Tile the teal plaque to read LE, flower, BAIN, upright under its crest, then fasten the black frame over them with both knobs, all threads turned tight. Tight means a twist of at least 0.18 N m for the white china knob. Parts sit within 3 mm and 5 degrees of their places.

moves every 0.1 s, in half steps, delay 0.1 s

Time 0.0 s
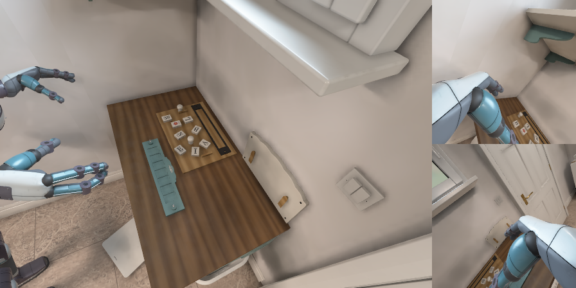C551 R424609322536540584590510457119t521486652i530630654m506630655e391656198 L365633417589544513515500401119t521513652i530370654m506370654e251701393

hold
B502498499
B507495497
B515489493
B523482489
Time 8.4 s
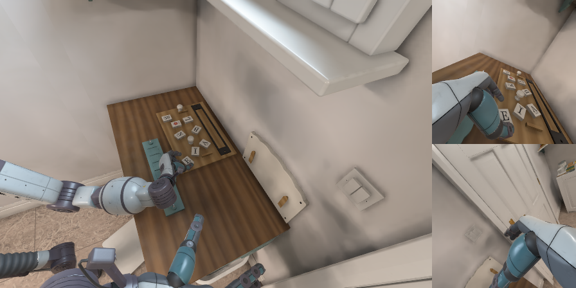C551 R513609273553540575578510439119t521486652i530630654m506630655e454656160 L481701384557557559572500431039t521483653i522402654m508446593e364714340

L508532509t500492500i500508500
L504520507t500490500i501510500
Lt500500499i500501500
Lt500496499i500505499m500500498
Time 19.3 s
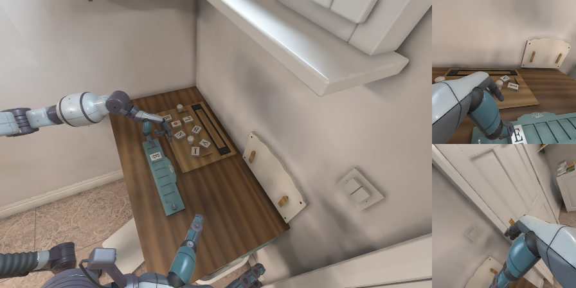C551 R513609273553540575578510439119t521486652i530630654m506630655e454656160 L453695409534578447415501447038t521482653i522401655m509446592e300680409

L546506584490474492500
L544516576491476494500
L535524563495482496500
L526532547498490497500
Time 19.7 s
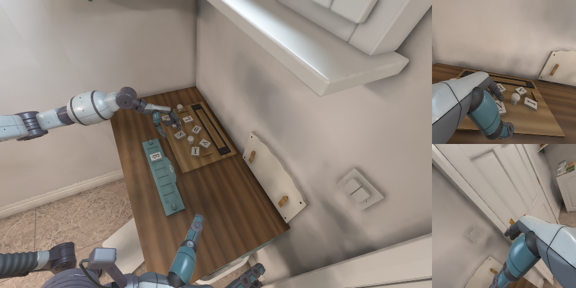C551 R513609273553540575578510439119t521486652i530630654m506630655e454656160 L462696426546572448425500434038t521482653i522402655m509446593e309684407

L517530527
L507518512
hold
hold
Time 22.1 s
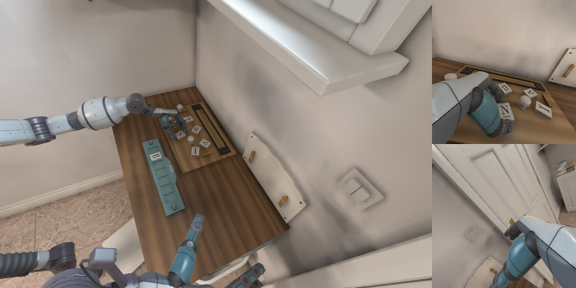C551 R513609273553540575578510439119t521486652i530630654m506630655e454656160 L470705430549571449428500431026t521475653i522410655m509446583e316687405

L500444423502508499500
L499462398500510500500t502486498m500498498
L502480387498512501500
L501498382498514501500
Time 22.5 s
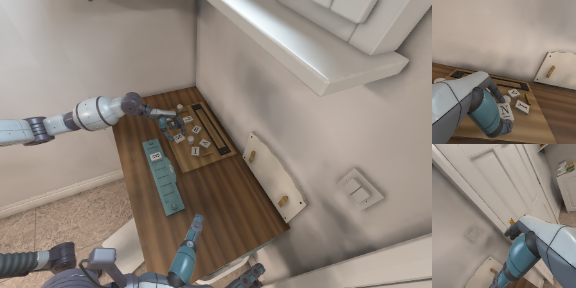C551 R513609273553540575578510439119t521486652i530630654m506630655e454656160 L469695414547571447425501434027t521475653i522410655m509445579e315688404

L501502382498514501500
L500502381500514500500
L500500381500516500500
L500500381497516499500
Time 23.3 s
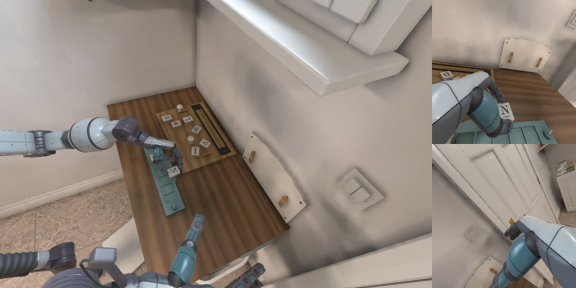C551 R513609273553540575578510439119t521486652i530630654m506630655e454656160 L470695366535571439413500450027t521475653i522410655m509444579e318697394

L499520398500512500500
L501534420498508501500
L501546443
L499540468
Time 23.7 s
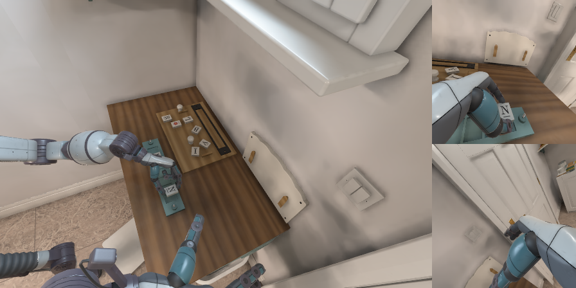C551 R513609273553540575578510439119t521486652i530630654m506630655e454656160 L470700347531571437410500456027t521475653i522410655m509444579e321702387

L498522485
hold
hold
L501500502
hold
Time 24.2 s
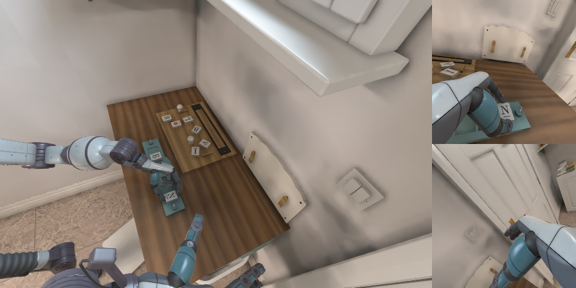C551 R513609273553540575578510439119t521486652i530630654m506630655e454656160 L470704344531571436410500456027t521475653i522410655m509444579e320704383

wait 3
L498502501
L497500502503502501500
L494500501504502502500
L496502500
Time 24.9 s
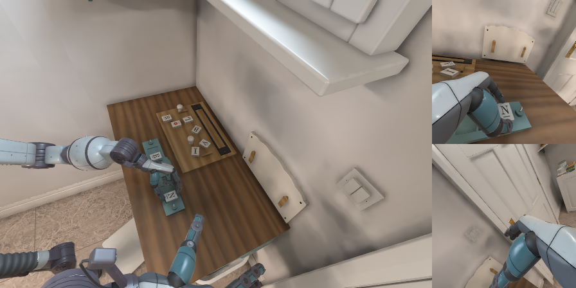C551 R513609273553540575578510439119t521486652i530630654m506630655e454656160 L469705344530571437410500456027t521475653i522410655m509444579e320704384

L497506499t503486498
L500508500
L500506500
hold
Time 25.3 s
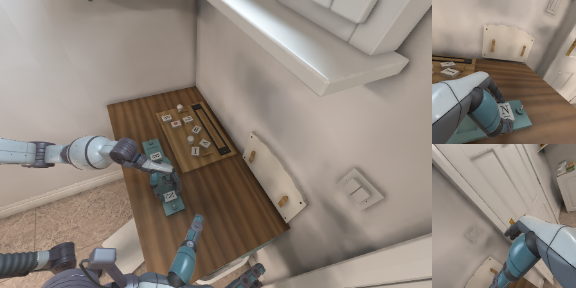C551 R513609273553540575578510439119t521486652i530630654m506630655e454656160 L469706344530572437410499457027t522475653i522410655m509444579e320704384

hold
hold
hold
hold
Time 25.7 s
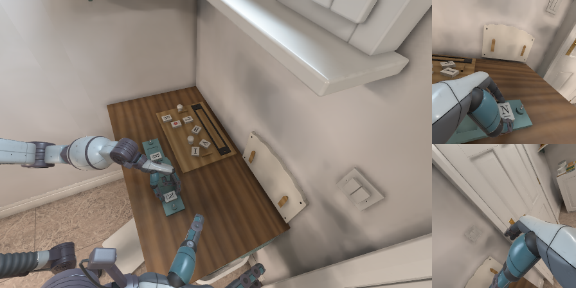C551 R513609273553540575578510439119t521486652i530630654m506630655e454656160 L469706344530572437410499457027t522475653i522410655m509444579e320704384

Lt501493499i501507499
Lt500499500i500501500
Lt500501500i500499500
hold
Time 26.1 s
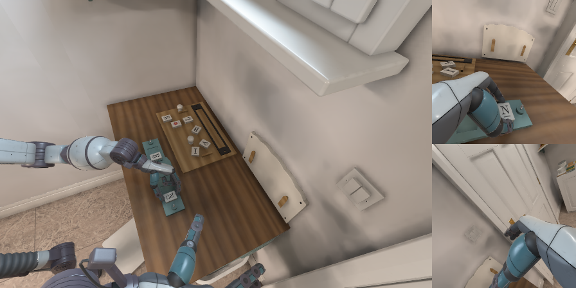C551 R513609273553540575578510439119t521486652i530630654m506630655e454656160 L469706344530572437410499457029t522476653i522409655m509444579e320704384

Lt500501500i500499500
Li500499500
Lt500505500i499495500m500500501
Li499494500m500501506
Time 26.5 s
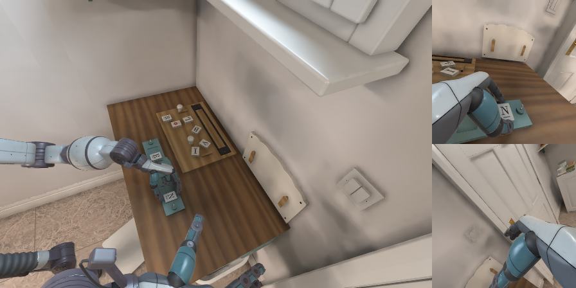C551 R513609273553540575578510439119t521486652i530630654m506630655e454656160 L469706344530572437410499457031t522477653i522408655m509444579e320704384

Li499494500m500502509
Lt499501500i499496499m500502509
L500488507m500500507
L500464519501500502500i500501500m499499505
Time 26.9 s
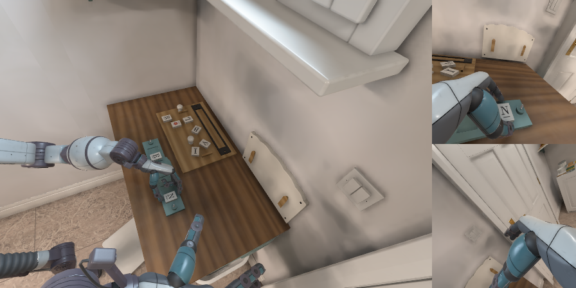C551 R513609273553540575578510439119t521486652i530630654m506630655e454656160 L469706344529572437410499457037t522481653i521401654m509447589e320704384

L498446543504500502500t500501500i500501501
L497444569510500505500i500501500
L496458591516500507500m500500501
L497476604520500509500
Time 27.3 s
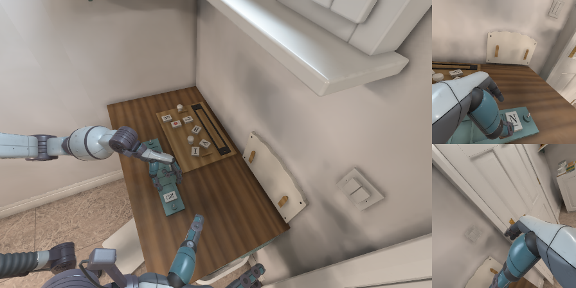C551 R513609273553540575578510439119t521486652i530630654m506630655e454656160 L468696355528576441410499457037t522482653i521402655m508446592e322700391

L495492608522500510500
L495496608523500512500
L495496608523500512500
L495496608523500512500
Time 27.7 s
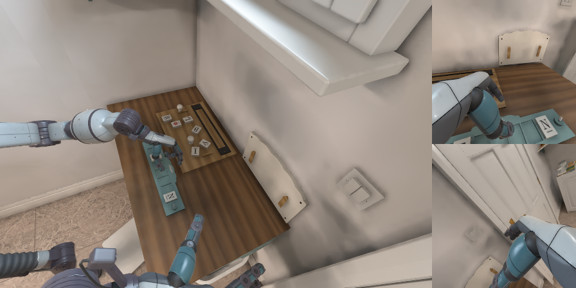C551 R513609273553540575578510439119t521486652i530630654m506630655e454656160 L467695376522585453410499456038t522482653i521402654m508446593e322689403

L495496608525500511500
L495496608525500511500
L495496608523500512500
L497498607523498512500
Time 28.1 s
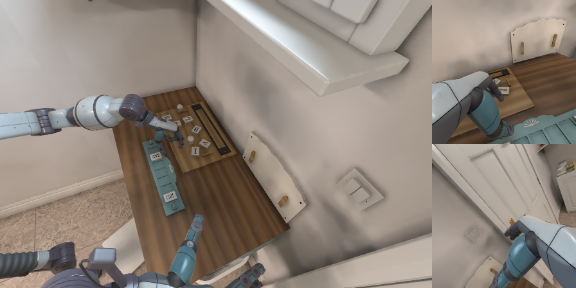C551 R513609273553540575578510439119t521486652i530630654m506630655e454656160 L465694402514594469410499456038t522482653i521402654m508446593e323678414

L497498607523498512500
L495498608525500511500
L495496608525500511500
L494498606525500511500
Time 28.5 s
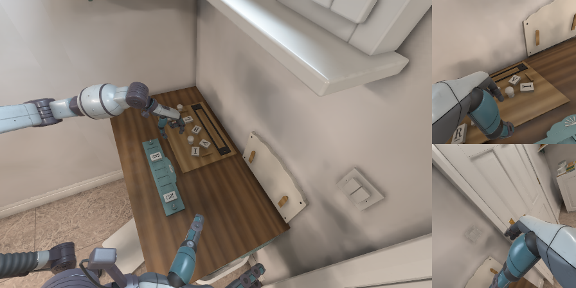C551 R513609273553540575578510439119t521486652i530630654m506630655e454656160 L464694421508598483410499456038t522482653i521402654m508446593e324672419

L496502603522500510500
L495512596519500508500
L495522580515498505500
L497532560509498504500
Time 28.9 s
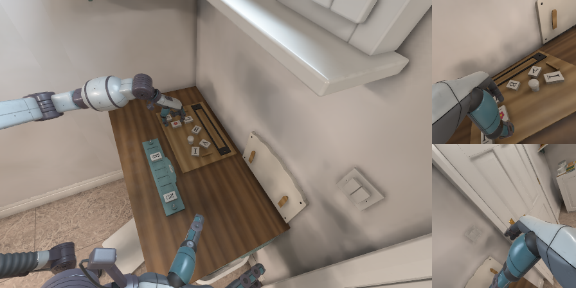C551 R513609273553540575578510439119t521486652i530630654m506630655e454656160 L463696442501600497410500456038t522482653i521402654m508446593e326666422

L498530536
L500518516
hold
hold
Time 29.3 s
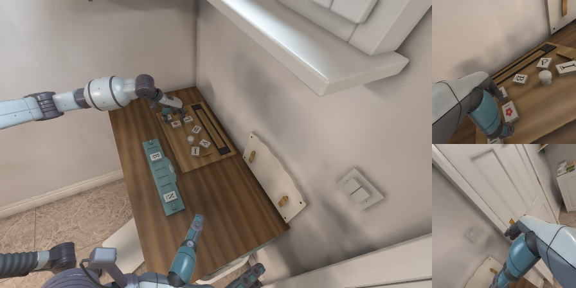C551 R513609273553540575578510439119t521486652i530630654m506630655e454656160 L463701449500600499411500455038t522482653i521402654m508446593e327666423

hold
hold
L505510501502502499500
L510520501502504499500t500498500i500502500
L511528498t500495500i501505500
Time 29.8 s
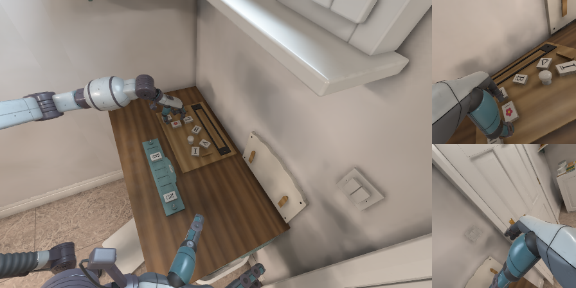C551 R513609273553540575578510439119t521486652i530630654m506630655e454656160 L463701449500600500410500456038t522482653i521402654m508446593e327666422

L505526497500502500500t500491500i501508501
L502518496t500490500i501510501
Lt500498500i500502500
Lt500495499i500505499m500500498
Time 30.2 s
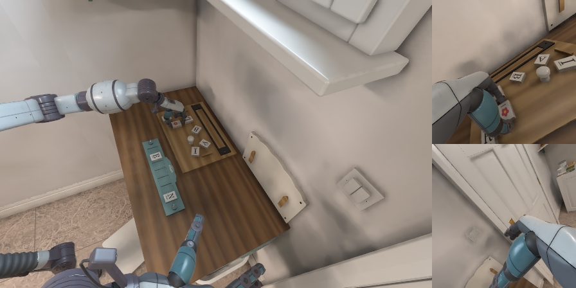C551 R513609273553540575578510439119t521486652i530630654m506630655e454656160 L464706449500600500410500457028t521475654i522408655m508446593e327668421

Lt501489498i501510498m500501496
Lt501487497i501513497
L500500500t501485497i502515497m500500496
Lm500500496
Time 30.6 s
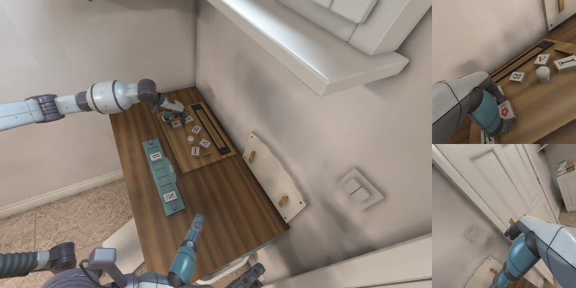C551 R513609273553540575578510439119t521486652i530630654m506630655e454656160 L464706449500600500410500457026t521474653i522409655m508447590e328668421

Lm500500496
Lm500500496
L498486492500504500500
L497462479500508500500m501500496
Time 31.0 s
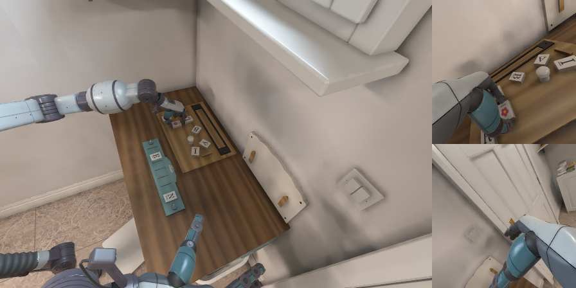C551 R513609273553540575578510439119t521486652i530630654m506630655e454656160 L464706449500600500410500457026t521474653i522410654m508446585e327668421

L493446462500524500500
R499500498 L489450451500548500500m500499497
L487466447498566501500
L488480449498572501500
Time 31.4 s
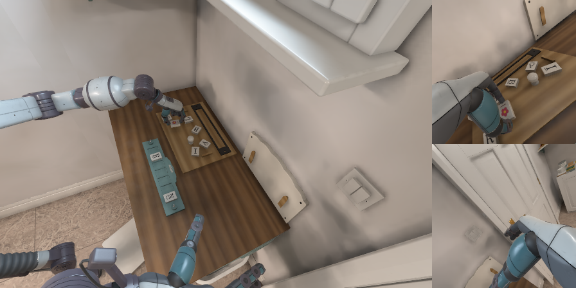C551 R513609273553540575578510439119t521486652i530630654m506630655e454656160 L463698442500600501404501473026t521474653i522410654m509446580e325664424

L490492452497574502500m500499499
L490498452497574502500
L491500454496574500500
L491500454496574500500
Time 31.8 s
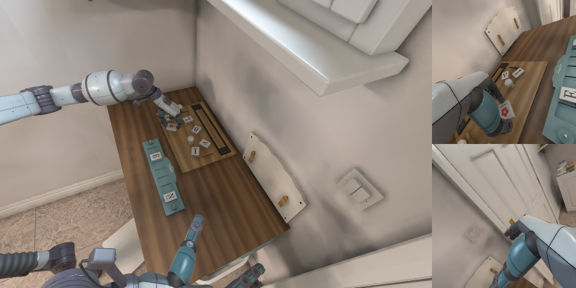C551 R513609273553540575578510439119t521486652i530630654m506630655e453656160 L461695432500600501403500523027t521474653i522410654m509445579e326660426

L489500455497574502500
L489502455497574502500
L491502454498574501500
L491502454498574501500
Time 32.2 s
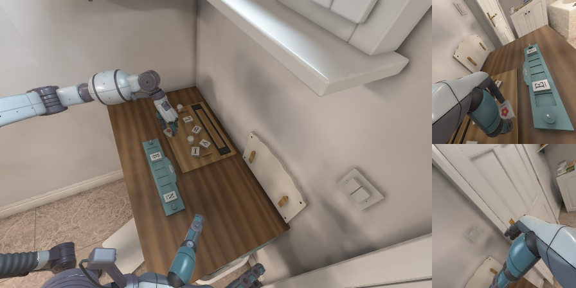C551 R513609273553540575578510439119t521486652i530630654m506630655e454656160 L459695423501600501426500567027t521474653i522410654m509444579e333660425

L491500454499574503500
L491498454498574504500
L491500454498574504500
L491500454499574503500e560488492
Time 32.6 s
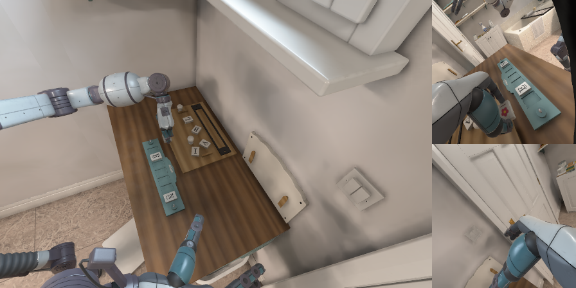C551 R513609273553540575578510439119t521486652i530630654m506630655e454656160 L457695413501600500468500595027t521474653i522410654m509444579e344661424

L491500454499574503500e554466505
L489498455499572503500e551444516
L489500455499572503500e549434519
L489500455499572503500e550430517
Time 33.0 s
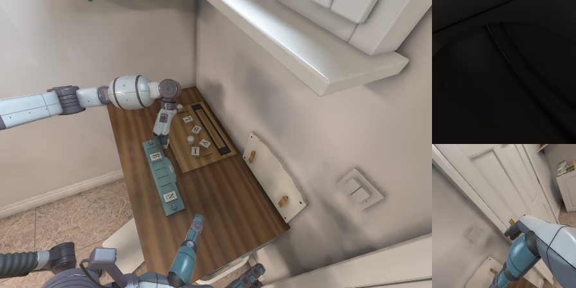C551 R513609273553540575578510439119t521486652i530630654m506630655e454656160 L455695403501600500525500597027t521474653i522410654m509444579e357652425

L489502455499574503500e549430512
L491502454498574501500e554430507
L489510451498572501500e553432503
L489518446499570503500e553436499
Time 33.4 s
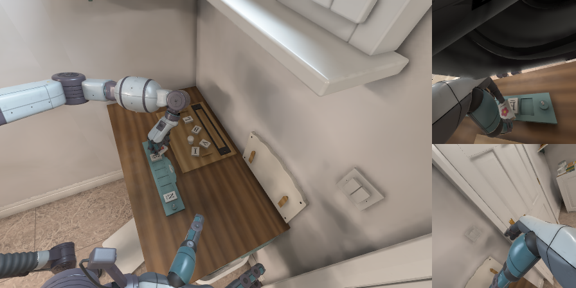C551 R513609273553540575578510439119t521486652i530630654m506630655e454656160 L453695395501600500564499576027t521474653i522410654m509444579e365641427

L488530449499556503500e549444496
L490540457499536503500e537456496
L492536472500516500500e522472498
L496520486500506500500e511486498
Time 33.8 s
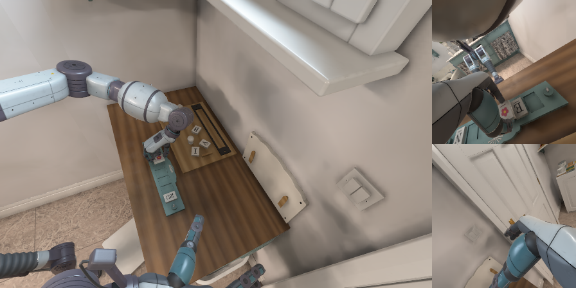C551 R513610273553540575578510439119t521486652i530630654m506630655e453656160 L451701385500600500589500546027t521474653i522410654m509444579e374630427

hold
hold
hold
hold
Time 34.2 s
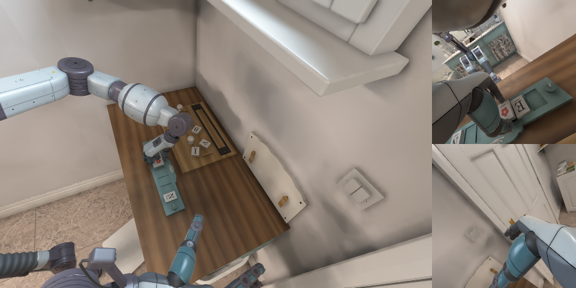C551 R513609273553540575578510439119t521486652i530630654m506630655e453656160 L450704383500600500590500544027t521474653i522410654m509444579e375628427

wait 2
L502500496500502496500
L504502495500502493500
L502504496500502493500
L500504500
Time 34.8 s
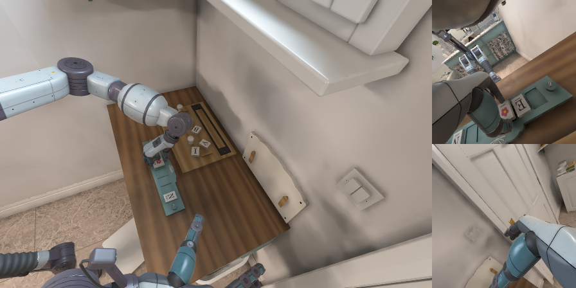C551 R513609273553540575578510439119t521486652i530630654m506630655e453656160 L451704382502600500590498543027t521474653i522410654m509444579e375628427

L500506500t502485498
L500508500
L500508500
L500504500
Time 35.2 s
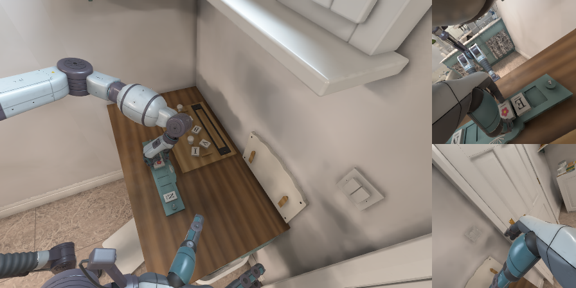C551 R513609273553540575578510439119t521486652i530630654m506630655e453656160 L451705382504600500590497542027t522474653i522410654m509444579e374629427

hold
hold
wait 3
L500502500t501492499i501507499
Lt499500500i500500501
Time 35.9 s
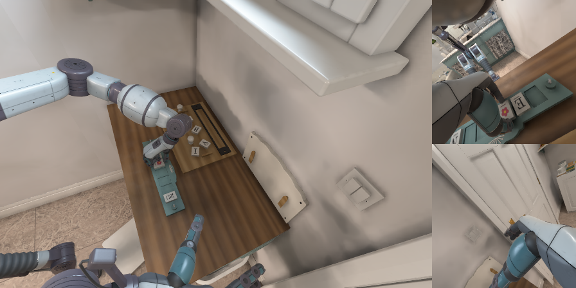C551 R513609273553540575578510439119t521486652i530630654m506630655e453656160 L451706382504600500590497542027t522474653i522410654m509444579e374629427

Lt500501500i500499500
hold
Lt501500500i500499500
Lt501501500i500498500
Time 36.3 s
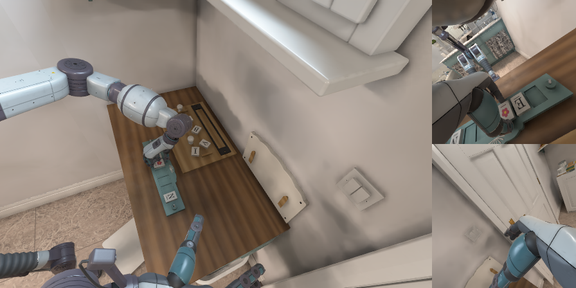C551 R513609273553540575578510439119t521486652i530630654m506630655e453656160 L451706382504600500590497542029t522476654i522408655m509444579e374629427

Lt500505500i499494500m500500501
Lt500506500i500493500m500501506
Lt499504500i499493500m500500507
Lt500501500i500494500m500500507
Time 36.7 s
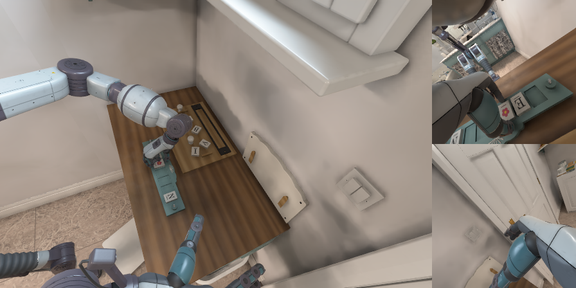C551 R513609273553540575578510439119t521486652i530630654m506630655e453656160 L451706382504600500590497543035t522480654i521404654m509445581e374629427

L502486508500498500500i500501500m500500507
L508460521500492500500m500501506
L517444539500474500500t500501500i500502500
L520450556500450500500m500500502e475476517
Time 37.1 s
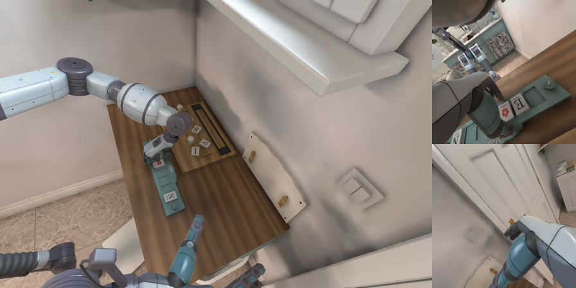C551 R513609273553540575578510439119t521486652i530630654m506630655e453656160 L452703384504600500590497544037t522481654i521402655m509445591e374628427

L521468562500434500500e469482519
L521484562500428500500e462492518
L521494558500426500500e458500516
L520498553500426500500e458500516
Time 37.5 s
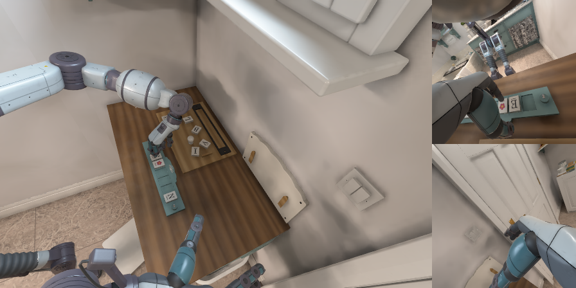C551 R513609273553540575578510439119t521486652i530630654m506630655e453656160 L456695395503600502565497576038t522482654i521402655m509446592e368624431

L520498553500426500500e454498516
L518502552500426500500e449500517
L519502554501424497500e448498518
L519502554501426497500e447500516
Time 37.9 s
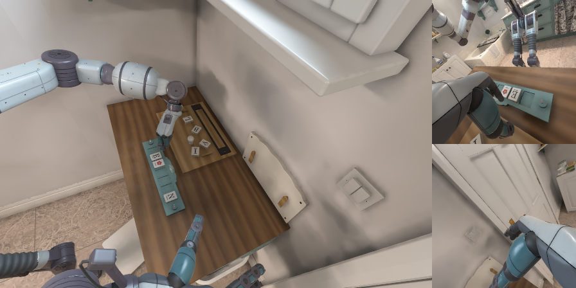C551 R513609273553540575578510439119t521486652i530630654m506630655e453656160 L460695406500600502519498598038t522482654i521402655m509446592e360624434

L519498554501426497500e444496515
L519500554499426498500e445494514
L519500554501426497500e445490514
L519502554501426497500e449490512
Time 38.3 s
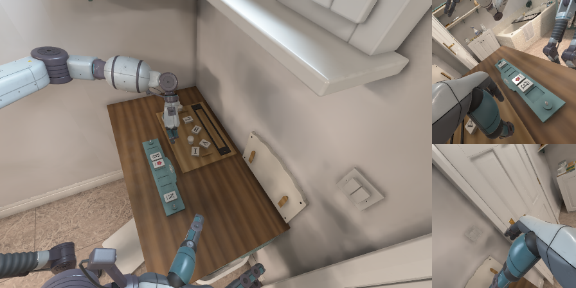C551 R513609273553540575578510439119t521486652i530630654m506630655e453656160 L464694417499600502467498594038t522482654i521402655m509445592e350623436

L519500554501426497500e448488510
L518502552501426497500e454486509
L519502551501426497500
L520500553502424496500
